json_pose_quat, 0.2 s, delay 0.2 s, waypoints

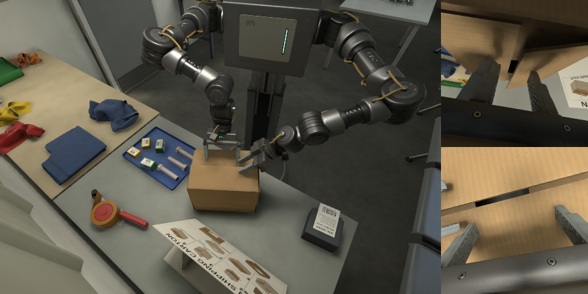R 543 -50 218, 37 9 -93, 23 -97 0, 110. L 562 36 235, 23 -68 -70, 97 23 9, 40. Base. Camera 1032 146 941, -58 -24 -78, -33 94 -4
{"right": {"position": [0.543, -0.050, 0.218], "rotation": [0.022, -0.975, -0.113, -0.190], "gripper": 0.110}, "left": {"position": [0.562, 0.036, 0.235], "rotation": [0.328, 0.584, 0.713, -0.207], "gripper": 0.040}, "base": [0.000, 0.000, 0.000]}

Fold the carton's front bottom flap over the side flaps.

{"right": {"position": [0.545, -0.050, 0.212], "rotation": [0.022, -0.975, -0.111, -0.189]}, "left": {"position": [0.558, 0.036, 0.222], "rotation": [0.262, 0.556, 0.737, -0.283]}, "base": [0.000, 0.000, 0.001]}
